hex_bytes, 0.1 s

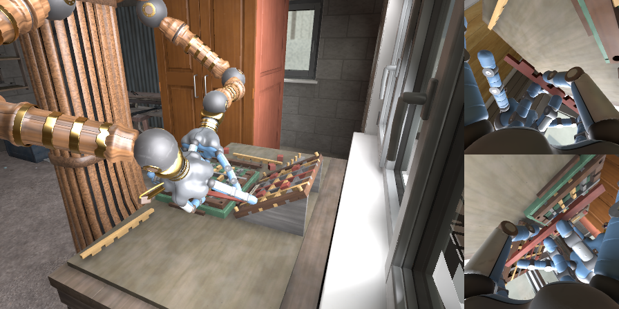R -84 385 671, 21 70 68, 25 -71 66, 20, tips 0 -19 179, 146 0 158, 0 20 179, -146 0 157. L -121 384 701, -23 71 -66, 24 70 67, 13, tips 0 17 178, 141 0 161, 0 -16 178, -139 0 163. Base. Camera 531, 0 38 93, 100 1 0

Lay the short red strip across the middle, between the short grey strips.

800800800800800800F4B8008138008008008008007EA801800800800800800800800800800FFF800800800800800800800800800800800800800800800
